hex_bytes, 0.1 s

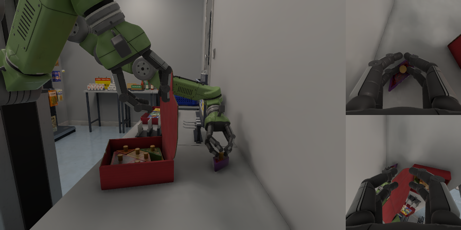R -39 54 384, 44 85 29, -85 50 -17, 24, tips 18 -20 146, 18 20 147, -18 20 147, -18 -20 146. L 171 263 600, 2 65 -76, -100 0 -2, 1, tips 18 8 147, 18 -9 147, -18 -16 147, -18 15 147. Base. Camera 1083, 0 23 97, 100 -1 0

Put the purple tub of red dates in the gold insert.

800800800800800800CF8800800800800800800800800800800800800800800800800800800FFF8008207F38007DE7F480081D7F68007D07F8800800800
